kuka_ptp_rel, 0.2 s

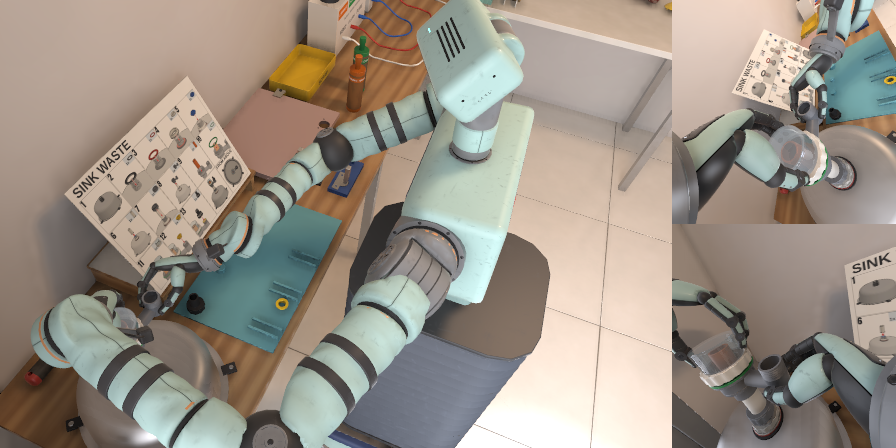R joints 73 -10 -66 61 15 -41 143, 467 342 1007, 0 91 -42, 100 0 0, 24, tips 13 17 104, 18 53 105, 4 55 105. L joints 32 88 -20 91 137 -80 -20, 465 422 1058, 0 0 -100, -63 78 0, 54, tips 13 -6 104, 20 -73 105, 6 -73 105. Torso joints 285. Base. Camera 30 681 1839, 19 -61 -77, -93 -37 6

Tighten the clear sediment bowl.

R: PTP_REL {A1 -0.03, A2 0.02, A3 0.01, A4 0.11, A5 -0.02, A6 -0.09, A7 0.02}
R: GRIP(9.1)
L: PTP_REL {A1 8.36, A2 -6.43, A3 -3.17, A4 -9.95, A5 11.07, A6 -20.50, A7 -11.86}
L: GRIP(39.9)
